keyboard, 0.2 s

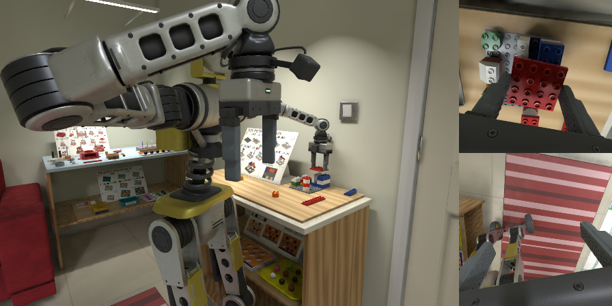R 34 91 405, 0 100 0, -52 0 -86, 110. L 439 322 1313, -1 100 -1, 50 0 -87, 63. Base. Camera 442, 0 18 98, 100 2 0

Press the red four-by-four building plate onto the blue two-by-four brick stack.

L> d12 f13 w4 q4 x10
